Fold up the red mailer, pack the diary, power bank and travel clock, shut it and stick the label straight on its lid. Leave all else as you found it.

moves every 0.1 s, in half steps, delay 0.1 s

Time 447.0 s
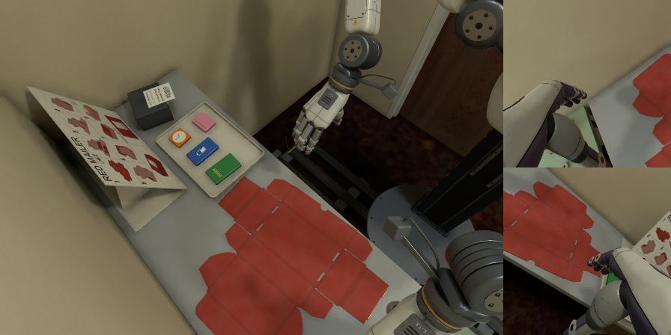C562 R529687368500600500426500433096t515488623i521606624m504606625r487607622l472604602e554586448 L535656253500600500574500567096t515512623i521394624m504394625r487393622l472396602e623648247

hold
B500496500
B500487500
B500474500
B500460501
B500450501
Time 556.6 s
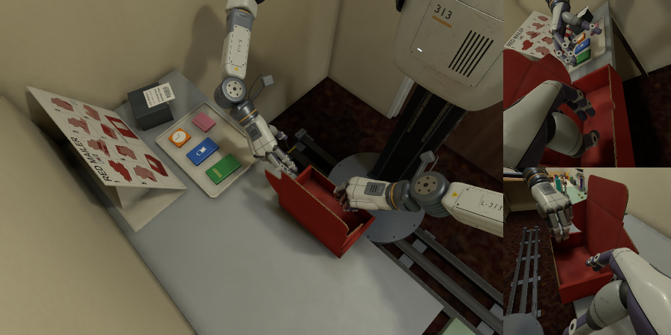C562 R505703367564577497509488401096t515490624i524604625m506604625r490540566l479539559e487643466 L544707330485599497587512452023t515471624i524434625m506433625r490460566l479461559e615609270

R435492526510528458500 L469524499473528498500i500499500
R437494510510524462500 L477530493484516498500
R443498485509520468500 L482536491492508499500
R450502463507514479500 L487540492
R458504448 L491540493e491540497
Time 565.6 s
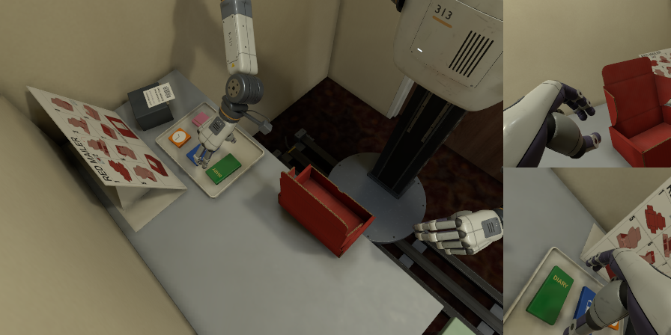C562 R458709372487598512425498434096t515490624i524604625m506604625r490540566l479539559e481622456 L578691306424564513562564545026t515474624i524433625m506432625r490460566l479461559e691629284

hold
hold
R502500500
R504500501 L502498502
R504500501
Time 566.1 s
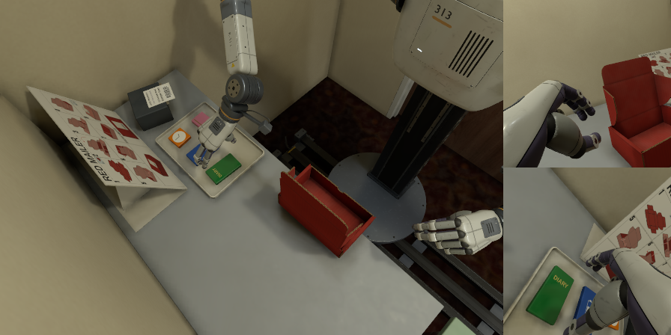C562 R458709372487598512425498434096t515490624i524604625m506604625r490540566l479539559e481622456 L578691306424564513562564545026t515474624i524433625m506432625r490460566l479461559e691629284

hold
L500500502
hold
hold
Rt500498499i500504499m500501500
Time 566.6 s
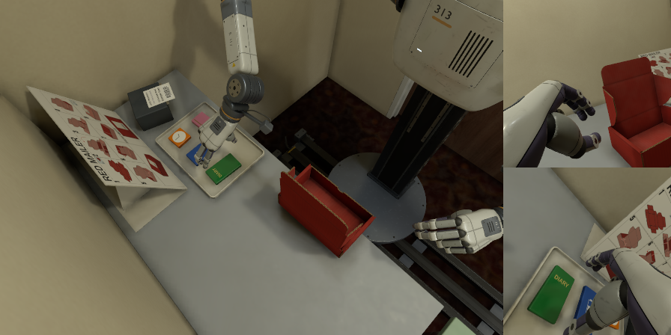C562 R458709372487598512425498434096t515490624i524604625m506604625r490540566l479539559e481622457 L578691307425564513562564545026t515474624i524433625m506432625r490460566l479461559e691629284

Rt500490496i499512495m500507497r499500508l500499504
Rt500482491i498519489m499515492r497518537l500503524
Rt502478485i498518487m498522486r495557547l495532544
Rt498485487i499516486m498515489r497583526l490573529
Rt499493493m499510492r500564502l490576500
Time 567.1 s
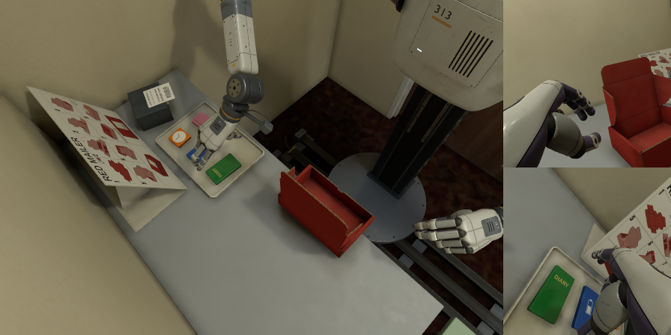C562 R458709372487598512425498434096t516468612i522624614m505623614r486577614l475556600e481622457 L578691307425564513562564545026t515474624i524433625m506432625r490460566l479461559e691629284

Rt499497497m500505496r502530492l497547482
Rr501514493l501516488
R500502500t500502502i500497503m500496503r500502501l502502499
R500528498t500510508i500488510m500488510r500491508l502491508
R499560494500502500500t500512509i500488510m500488510r500488509l502490509
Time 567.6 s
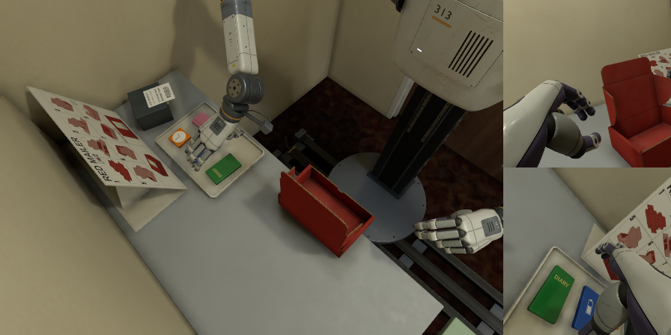C562 R458709372487598512425498434096t515465609i521628609m504627611r487626608l470619590e481622457 L578691307425564513562564545026t515474624i524433625m506432625r490460566l479461559e691629284

R499574494t500512508i500487509m500488509r500488508l501490508
R499568492500502500500i500488507m500491505r500495503e495528466
R501556494t500504502i500494503m500494503r500496503
R501540496500502500500t500503502i500496503m500495503r500496503
R500522500t500506503
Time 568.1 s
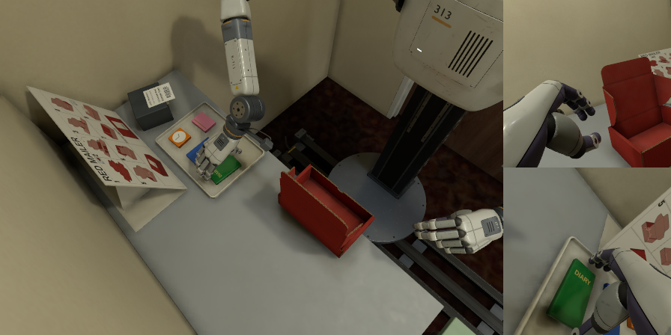C562 R458727370487598512424498435096t515480619i521610621m504611623r487613618l472608600e479630449 L578691307425564513562564545026t515474624i524433625m506432625r490460566l479461559e691629284

R500508500t500501500i500496501m500497501
Rt500499500i500498501m499500500
Rt500502501i500496501m500496501r500495501l500497502
R500500500t500511504i500489502m500488501r500487501l500491506
Rt500513504i500489502
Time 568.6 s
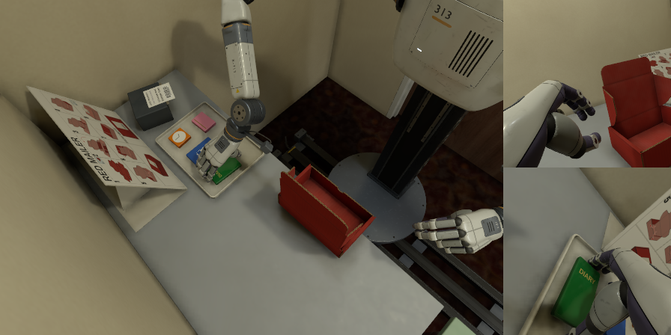C562 R458728370487598512423498436096t515484621i521605624m504606625r487606621l472605601e479632448 L578691307425564513562564545026t515474624i524433625m506432625r490460566l479461559e691629284

Ri500492501m500489500r500489500l501494503
Rt500505501m500499500r500496500l501496502
Rt501515503i499490502m500497501r500499500
Rt501527504i499485503m500495501r500501500
Rm500493500
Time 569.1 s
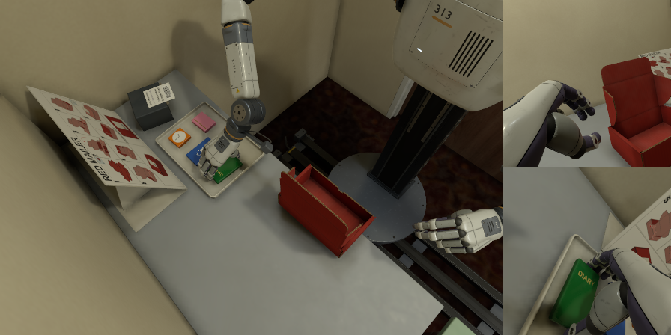C562 R458728370487598512423498436096t515489623i521599625m504600625r487596621l473596606e479632448 L578691307425564513562564545026t515474624i524433625m506432625r490460566l479461559e691629284

Rt500530505i499479501m500487500r501494500l500495502
Rr501493500
Rr501495500
Rm500490500r500499500
R500496502
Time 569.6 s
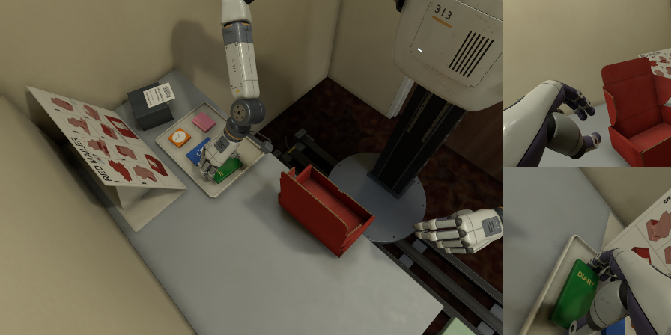C562 R458728370488598513423498436096t514488623i521597625m504598626r487591621l473591608e479632448 L578691307424564513562564545026t515474624i524433625m506432625r490460566l479461559e691629284

R500486502
R498468500
R500452498
R508438501498488502500
R519432505500472502500e507458543
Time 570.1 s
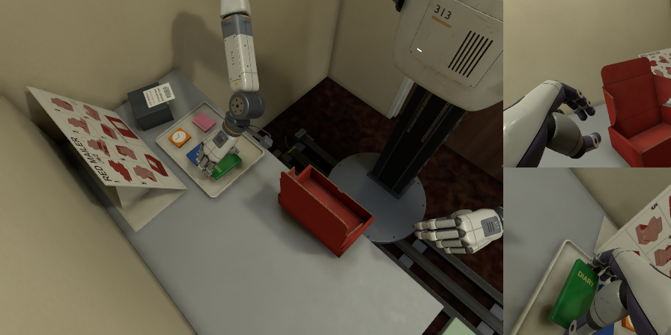C562 R458720370487598512424498435095t514488623i521598625m504598626r487592621l473591608e480629450 L578691307425564513562564545026t515474624i524433625m506432625r490460566l479461559e691629284

R536440511500466502500
R555454514500464500500
R568472518500464500500
R574484519500462502500e520506554
R578492520500462502500
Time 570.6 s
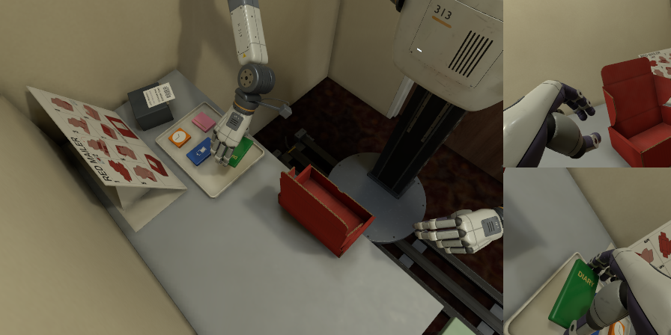C562 R471708374482598507449497414095t514488623i521598625m504598626r487592621l473591608e483622463 L578691307424564513562564545026t515474624i524433625m506432625r490460566l479461559e691629284

R576494521500464500500
R576496521500464500500
R576496519500464502500e520512539
R577496516500464502500e516510528
R578496510500464500500
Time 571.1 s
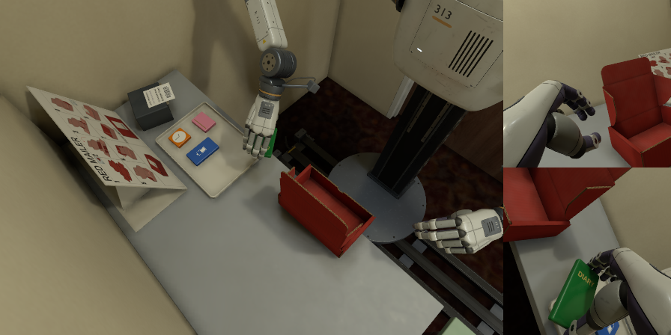C562 R492706379479598500481496402095t514488623i521598625m504598626r487592621l473591608e488624475 L578691307425564513562564545026t515474624i524433625m506432625r490460566l479461559e691629284

R577496498500464500500
R573498485502464500500
R568498469500464502500
R562498456500464502500t501530505i500481501
R557500447500464500500e467494416
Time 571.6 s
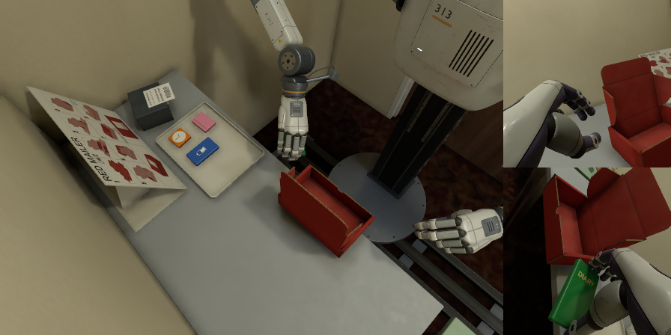C562 R510705376478597494512497401095t514488623i521598625m504598626r487592621l473591608e487625472 L578691307425564513562564545026t515474624i524433625m506432625r490460566l479461559e691629284

R549500440500464500500
R545502438500464502500
R547500438500462502500
R547500438500464502500
R545500438500466502500
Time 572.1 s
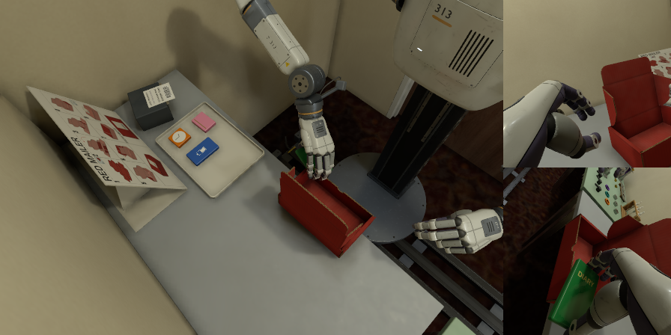C562 R524705360480597487545498411095t515488623i521598625m504598626r487592621l473591608e479623448 L578691307425564513562564545026t515474624i524433625m506432625r490460566l479461559e691629284

R547500440500472500500e499476399
R545500436500480500500
R525506425500486500500
R502510411498488500500
R489534427500490500500
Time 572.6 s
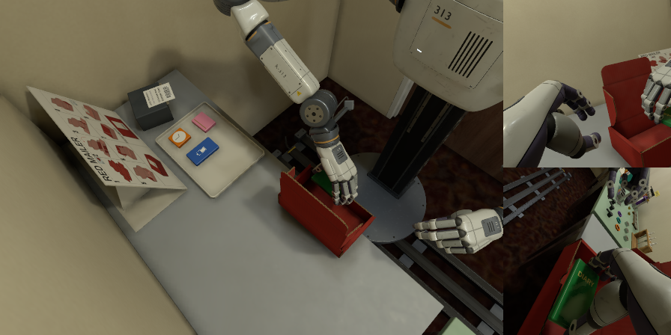C562 R535706339483597483565499424095t515488623i521598625m504598626r487592621l473591608e479618420 L578691307425564513562564545026t515474624i524433625m506432625r490460566l479461559e691629284

R488560451500492500500
R490574477
R495570493498498498500
R496558499
R498544500
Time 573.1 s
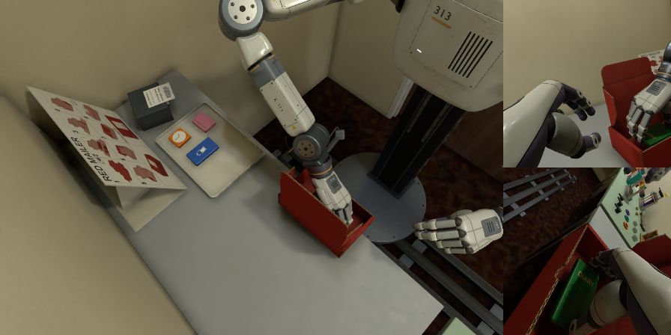C562 R532723330484597482569498428095t515488623i521598625m504598626r487592621l473591608e482625407 L578691307425564513562564545026t515474624i524433625m506432625r490460566l479461559e691629284

R500524500
R500508500
hold
L500500500
hold
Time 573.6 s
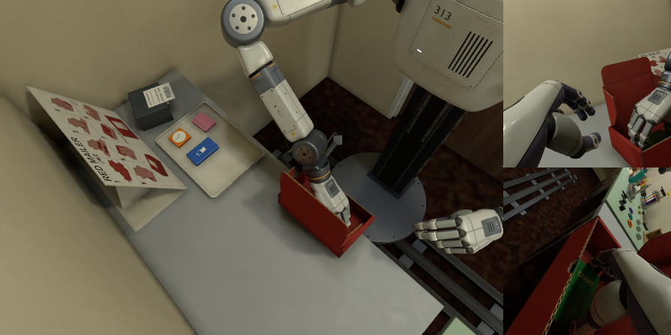C562 R532727329484597482569498428095t515488623i521598625m504598626r487592621l473591608e483631407 L578691307425564513562564545026t515474624i524433625m506432625r490460566l479461559e691629284

R500500500
R500502500
R500504500
R500506500
R500508500t501529505i499481501m499490500r501500501
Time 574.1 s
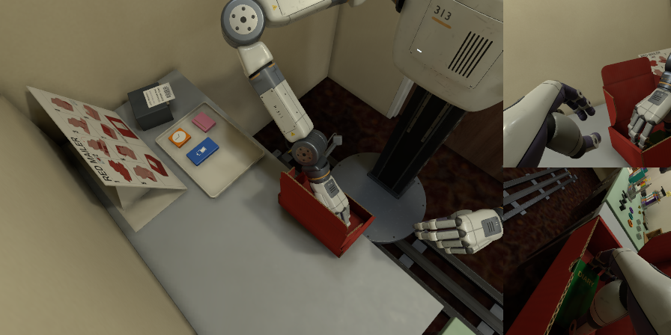C562 R532728329484597482569498428095t515488623i521598625m504598626r487592621l473591608e483631407 L578691306425564513562564545026t515474624i524433625m506432625r490460566l479461559e691629284

R500508500r500497500
R500500500
hold
Rt502529505r500501500
Rr500500501
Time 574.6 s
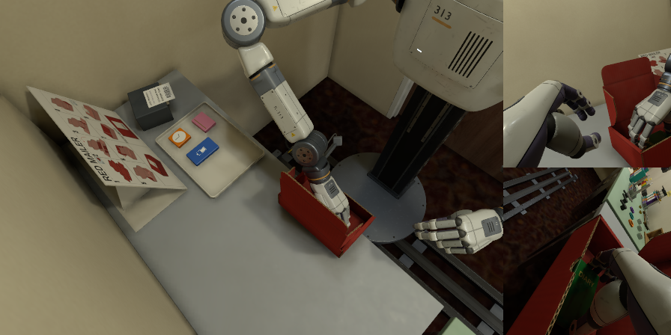C562 R532728329484597482569498428096t514488623i521597625m504598626r487589621l473591608e483632407 L578691306425564513562564545026t515474624i524433625m506432625r490460566l479461559e691629284

hold
hold
Rt501524505i500484501m500492500
R500500500500500500500t500510503i500494501m500497500
Rt500499500i500501500m500501500r500501500l500501500
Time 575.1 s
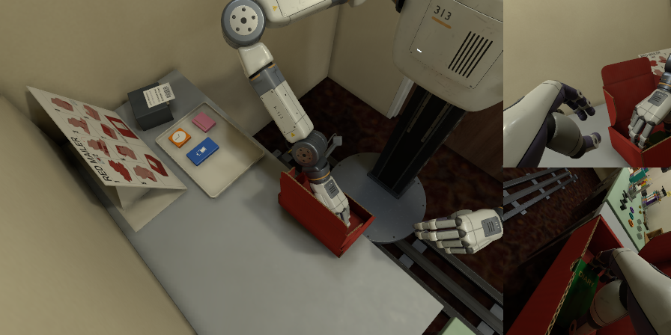C562 R532728329484597482569498428096t514488623i521598625m504598626r487589622l473591608e483632407 L578691306425564513562564545026t515474624i524433625m506432625r490460566l479461559e691629284

Rt500498499i500503500m500503500r500503500l500503499
Rt500495498i500504500m500505500r500506500l500504498
Rt500492496i500512497m500510498r500515499l500511495
Rt500497498i500509497m500508498r500515498l500511494
Rt500502500i500504498r501512498
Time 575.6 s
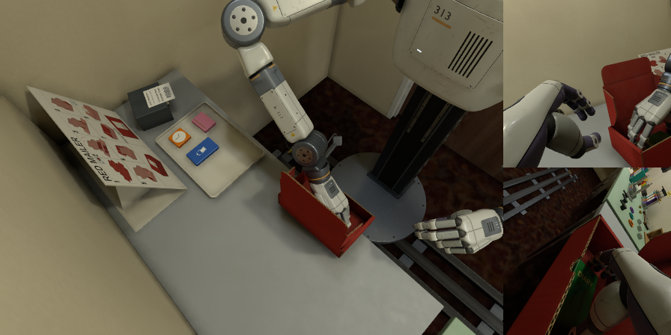C562 R532728329484597482569498428096t515480620i521608623m504607625r487601622l473598606e483632407 L578691307425564513562564545026t515474624i524433625m506432625r490460566l479461559e691629284

Rt500504502r501506499
hold
hold
Rt501501500
R500498500
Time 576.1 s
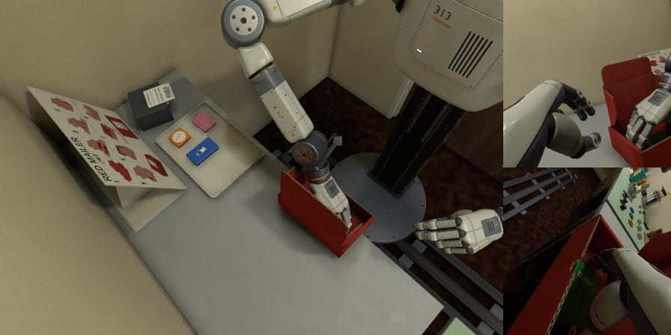C562 R532728329484597482569498428096t514484621i521609622m504610624r488610620l473601604e483632407 L578691306425564513562564545026t515474624i524433625m506432625r490460566l479461559e691629284

R500466502
R503426504
R506408515
R509412531
R511436555
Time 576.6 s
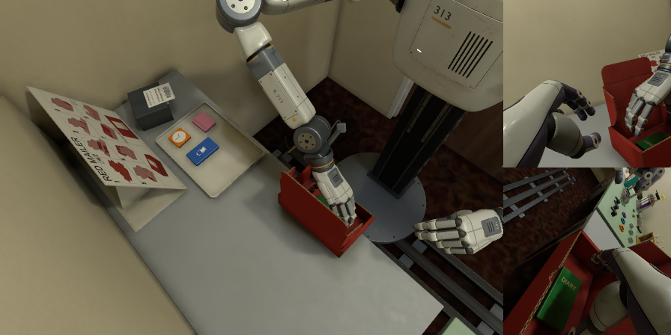C562 R533715331484597482569498428096t515485621i521609622m504610624r488610620l473601604e482621409 L578691306425564513562564545026t515474624i524433625m506432625r490460566l479461559e691629284

R510466579t500501501i500499501m500499501l499506497
R488488591t500504501i500499500m500498500
R457496590t500501500i500499500m500499500
R440500582500508500500
R439502578502520500500i500500501e503506623
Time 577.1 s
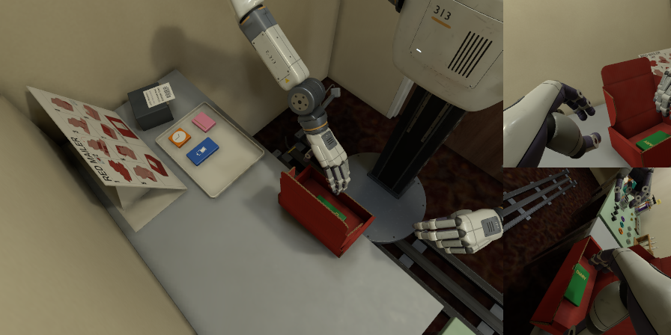C562 R529706353484597481569498427096t515487622i521608622m504608624r488610620l473605602e478613430 L578691307424564513562564545026t515474624i524433625m506432625r490460566l479461559e691629284

R440500580502532498500e517542649
R438500581500542498500l499502499e533560663
R433502579500548498500e550556652 Le500500502
R426502572502550498500e556534627
R416502558502550498500e551516593
